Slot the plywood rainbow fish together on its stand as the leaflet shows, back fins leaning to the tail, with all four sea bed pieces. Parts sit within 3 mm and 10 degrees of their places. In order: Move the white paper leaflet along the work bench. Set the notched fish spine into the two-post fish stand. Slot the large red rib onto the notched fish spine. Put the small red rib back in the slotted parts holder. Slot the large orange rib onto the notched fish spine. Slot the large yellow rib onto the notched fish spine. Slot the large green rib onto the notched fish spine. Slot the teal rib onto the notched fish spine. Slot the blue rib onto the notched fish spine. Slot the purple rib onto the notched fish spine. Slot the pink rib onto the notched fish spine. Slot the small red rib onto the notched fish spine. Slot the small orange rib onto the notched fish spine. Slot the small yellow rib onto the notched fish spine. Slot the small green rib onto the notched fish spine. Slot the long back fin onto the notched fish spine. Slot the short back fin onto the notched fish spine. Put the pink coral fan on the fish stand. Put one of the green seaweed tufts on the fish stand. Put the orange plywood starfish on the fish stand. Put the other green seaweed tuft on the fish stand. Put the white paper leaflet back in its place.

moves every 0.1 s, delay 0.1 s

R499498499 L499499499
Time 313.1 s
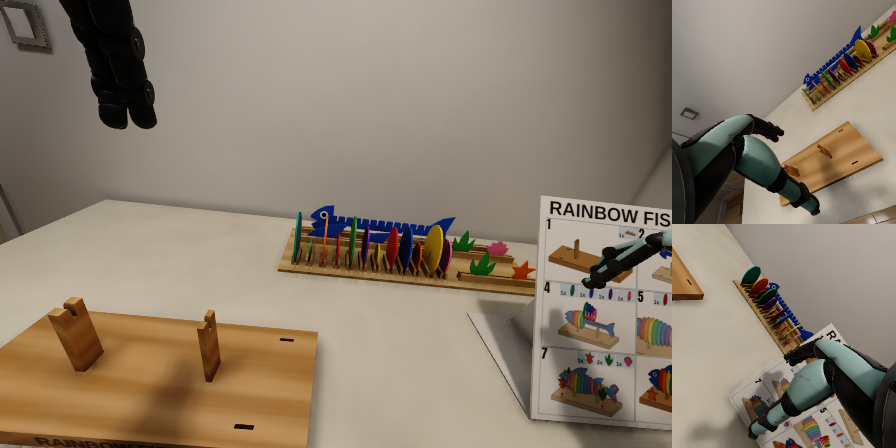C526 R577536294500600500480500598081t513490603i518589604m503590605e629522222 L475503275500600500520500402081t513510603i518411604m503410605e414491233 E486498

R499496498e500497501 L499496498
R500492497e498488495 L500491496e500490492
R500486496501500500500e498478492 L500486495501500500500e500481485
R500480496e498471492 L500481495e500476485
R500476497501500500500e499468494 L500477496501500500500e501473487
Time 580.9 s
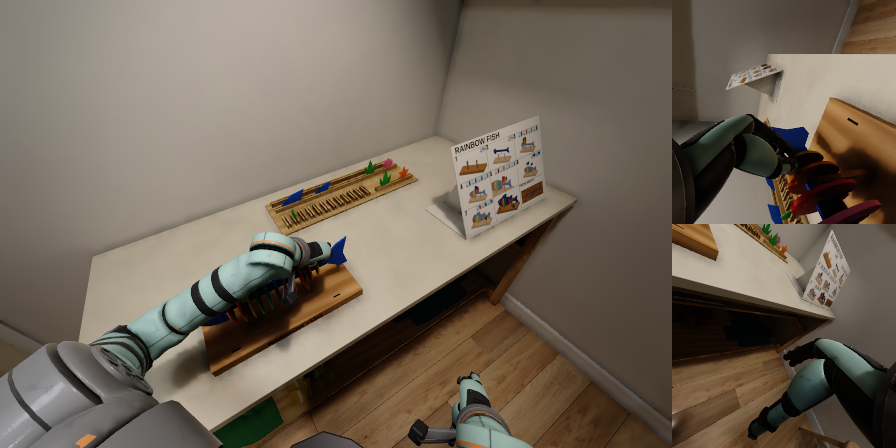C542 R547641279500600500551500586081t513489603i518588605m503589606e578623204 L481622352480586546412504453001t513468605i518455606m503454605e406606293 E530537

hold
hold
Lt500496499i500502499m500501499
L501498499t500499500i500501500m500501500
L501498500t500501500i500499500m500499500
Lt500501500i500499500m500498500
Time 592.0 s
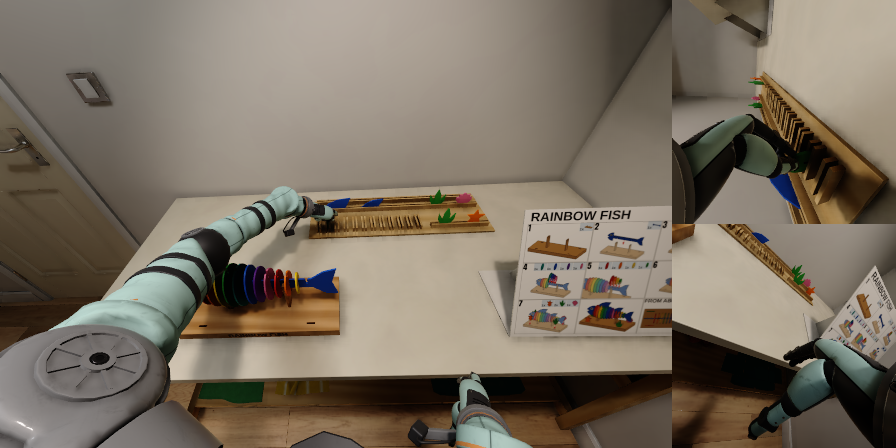C542 R546641279500600500551500586081t513489603i518588605m503589606e578624203 L485643414506581559400505504001t513467605i518455606m503453605e435584326 E530537

L501492498
L500486498
L501480497500501500500
L504472491500503500500e483483503
L507466483500506500500e477478502
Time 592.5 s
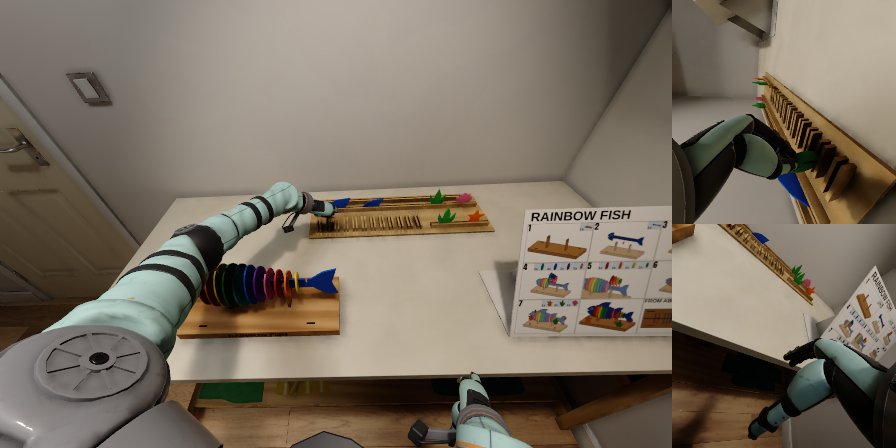C542 R546641279500600500551500586081t513489603i518588605m503589606e578624203 L485638413506581559400504504001t513467605i517454605m504453605e432581327 E530537

L509461478500511500500e478479500
L510458476500514500500e482481500
L510456475499515500500e485481500
L511456476499516499500e489481500
L511456477499516499500
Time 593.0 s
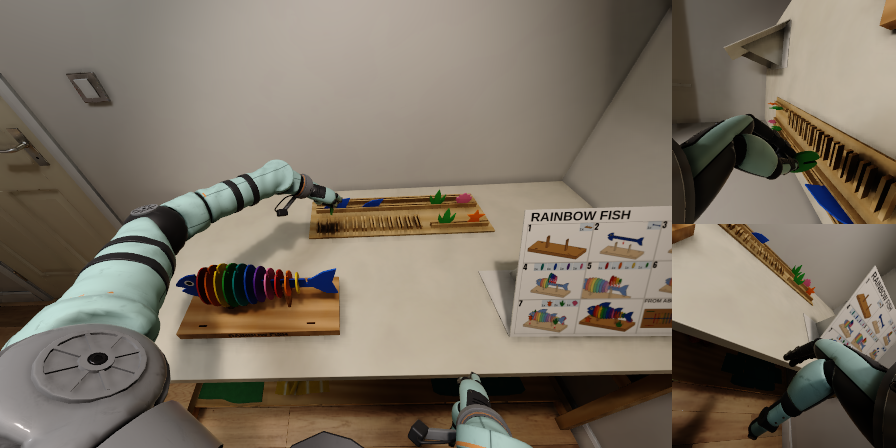C542 R546641279500600500551500586081t513489603i518588605m503589606e578624203 L490618403517581557403504524001t513467605i517454605m504453605e420569327 E530537

L510458478499515500500
L508467481500510500500
L506476487
L504486493t502495499
L502494497499501500500
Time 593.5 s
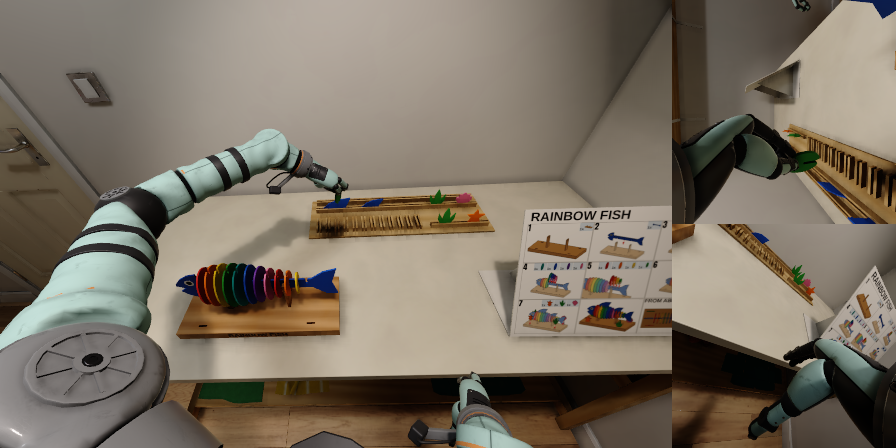C542 R546641279500600500551500586081t513489603i518588605m503589606e578624203 L495599393528581552410504543001t513467605i517454605m504453605e416561327 E530537

hold
hold
L500498498
B499494506
B497484516
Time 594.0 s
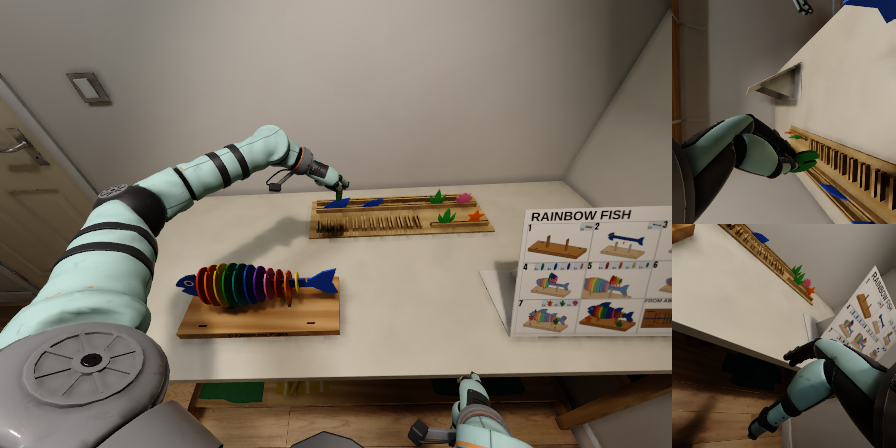C542 R546641279500600500551500586081t513489603i518588605m503589606e578624203 L495598392529581551410505543001t513467605i517454605m504454605e416560327 E530537

B496472527
B495461537
B494452547
B493446554
B492441559
